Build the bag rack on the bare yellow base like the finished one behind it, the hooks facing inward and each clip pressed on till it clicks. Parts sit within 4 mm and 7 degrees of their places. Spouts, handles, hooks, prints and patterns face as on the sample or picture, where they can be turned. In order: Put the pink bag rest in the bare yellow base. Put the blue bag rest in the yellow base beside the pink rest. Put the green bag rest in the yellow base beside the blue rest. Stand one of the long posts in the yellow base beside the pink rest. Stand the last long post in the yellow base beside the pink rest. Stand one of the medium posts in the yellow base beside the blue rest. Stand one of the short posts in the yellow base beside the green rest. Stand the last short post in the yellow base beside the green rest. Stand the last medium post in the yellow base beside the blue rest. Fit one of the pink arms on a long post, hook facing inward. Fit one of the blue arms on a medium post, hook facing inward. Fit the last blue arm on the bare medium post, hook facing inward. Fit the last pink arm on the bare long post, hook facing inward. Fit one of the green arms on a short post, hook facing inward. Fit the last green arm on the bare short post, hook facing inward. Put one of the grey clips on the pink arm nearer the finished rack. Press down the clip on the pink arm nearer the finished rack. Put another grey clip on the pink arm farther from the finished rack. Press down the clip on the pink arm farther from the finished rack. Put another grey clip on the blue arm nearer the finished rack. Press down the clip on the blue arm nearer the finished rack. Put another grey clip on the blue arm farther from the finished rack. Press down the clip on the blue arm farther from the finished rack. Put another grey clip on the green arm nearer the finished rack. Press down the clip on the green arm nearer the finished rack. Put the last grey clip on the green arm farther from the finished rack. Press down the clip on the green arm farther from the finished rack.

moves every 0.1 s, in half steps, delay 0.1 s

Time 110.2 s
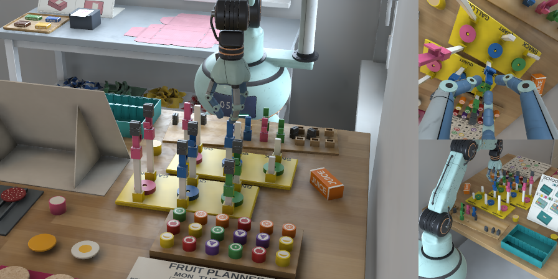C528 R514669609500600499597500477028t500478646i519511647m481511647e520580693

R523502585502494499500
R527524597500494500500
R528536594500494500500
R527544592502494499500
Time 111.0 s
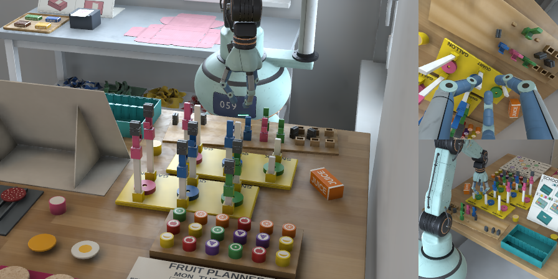C528 R524677646500600499599500485028t500478646i519511647m481511647e524563717

R519554568
R513546544
R505534521
R503520508
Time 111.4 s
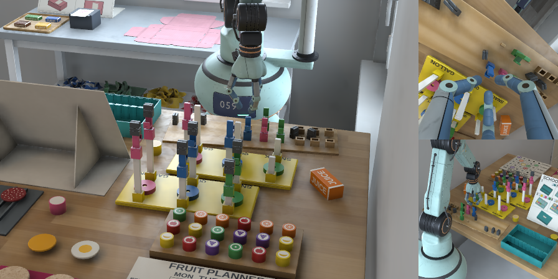C528 R528688660500600499599500488028t500478646i519511647m481511647e525562720

hold
hold
hold
R500514500
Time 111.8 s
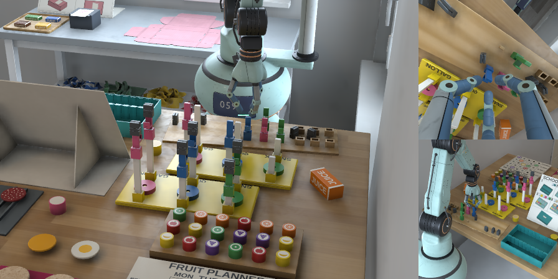C528 R528690661500600500599500488028t500478646i519511647m481511647e525562719

R498528501500498500500
R498532501
R500528500
R500516500
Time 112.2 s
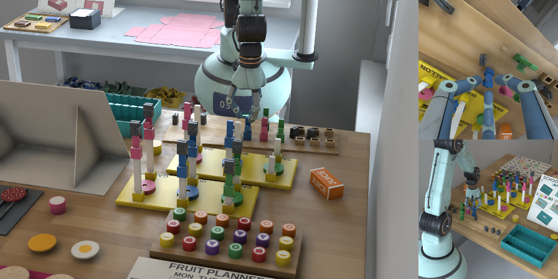C528 R528696661500600500599500489028t500478646i519511647m481511647e525564715

hold
R500500500
hold
Rt500506500i495497500m506496500
Rt500504500i498499499m502498499
Rt500505498i493496497m507496497
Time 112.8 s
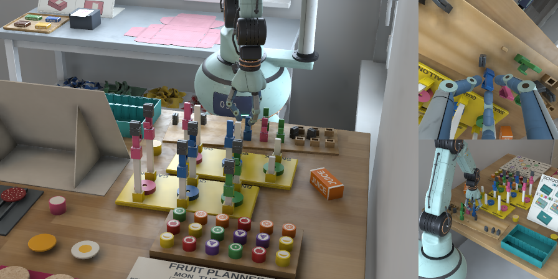C528 R528697661500600500599500489026t500479646i519511647m482511647e525565714

Rt500505500i496498500m505497500
Rm503498501
Rt500502501m502499501
Rt500504500i497498500m503498500
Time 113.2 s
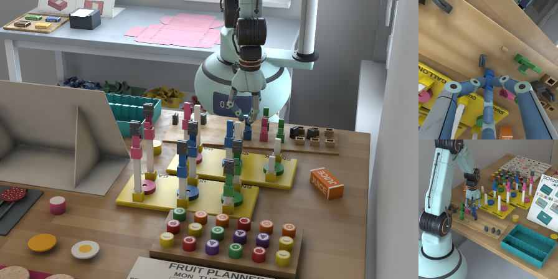C528 R528697661500600500599500489013t500486646i513508646m488507647e525565714

Rt500501500m501499500
Rt500504498i495497497m506497497
Rt500507496i490494494m511494494
Rt500510495i487493493m514492492
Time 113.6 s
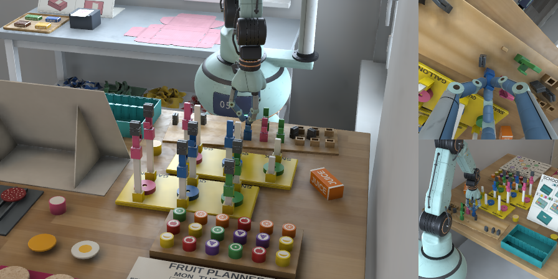C528 R528697661500600500599500489009t500488646i511507646m489506647e525565714

Ri488494494
Rm512494493
hold
hold
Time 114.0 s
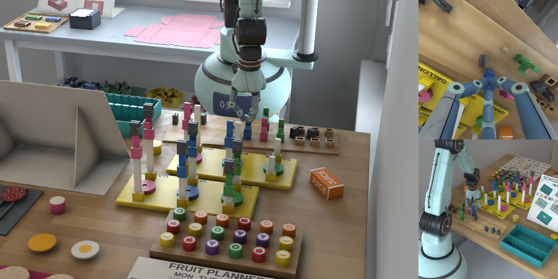C528 R528697661500600500599500489005t500490645i510505645m491505646e525565714

R500484500
R499464498
R495448485500502500500
R490440470500504500500
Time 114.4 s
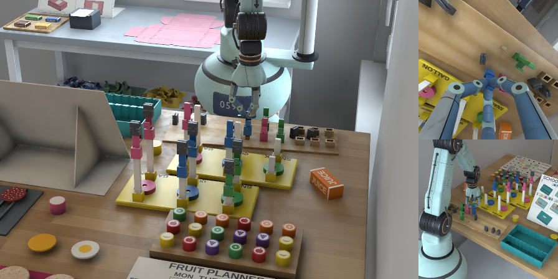C528 R528692661500600500599500488005t500490645i510505646m491505646e525563716

R485432450500506500500
R480424437500510500500
R479424433501512497500
R479428431501510497500
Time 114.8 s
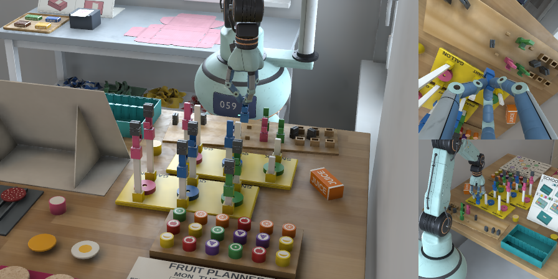C528 R524676649500600500598500482005t500490645i510505646m491505646e524562720

R478432429500510500500
R481444432500508500500
R486474452500506500500
R490500472
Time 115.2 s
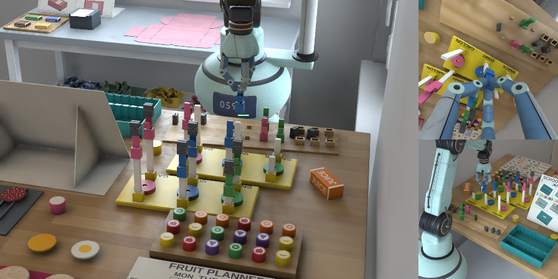C528 R520663635501600500597499476005t500490645i510505646m491505646e523564715

R495506485
hold
hold
hold
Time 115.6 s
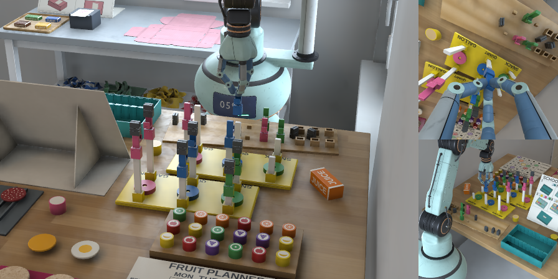C528 R519664632501600500597499475005t500490645i510505646m491505646e522566712

R502512499498500501500
R504522499
R504524501
R502522499
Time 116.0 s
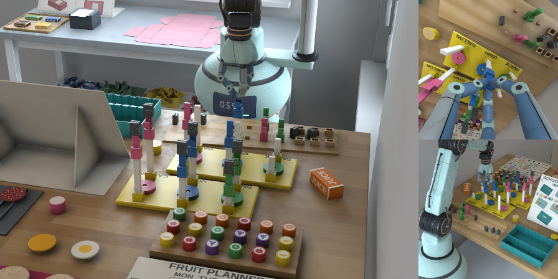C528 R520668632501600500597499475005t500490645i510505646m491505646e522567711

R500516500500502500500
R500512500
R500508500
R500508500
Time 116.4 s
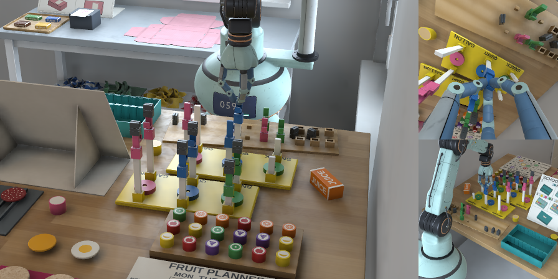C528 R520670632501600500597499474005t500490645i510505646m491505646e522567710

hold
hold
hold
R500510500
R500518500
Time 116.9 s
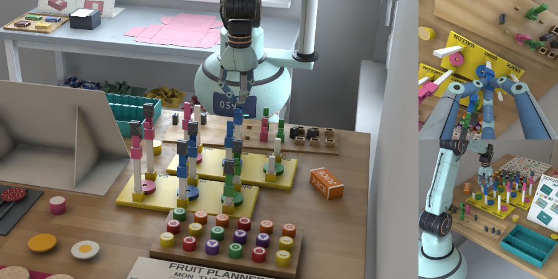C528 R520671632501600500597499474005t500490645i510505645m491505646e522567709

R498522501
R498522501
R498520501
R498518501
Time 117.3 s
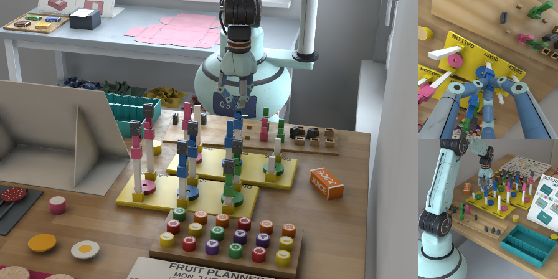C528 R520675632501600499597499474005t500490645i510505645m491505646e522568708

R500514500
hold
Rt500506497i488495493
hold
Rt500504498i491497495m509495495
R500504500t500501500i497499499m503498499
R500502500t500499500i501501500m499501500
Rt500497500i503502500m497502500
Rt500495500i504502500m496503500
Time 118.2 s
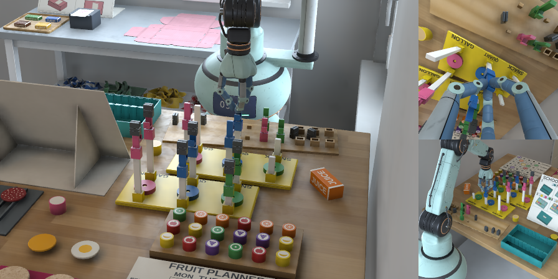C528 R519676632501600500597499474006t500490645i511506645m490505646e522569707

Rt500489501i508505501m491506500
hold
Rt500493501i505503501m494504501
R500498500m498502501
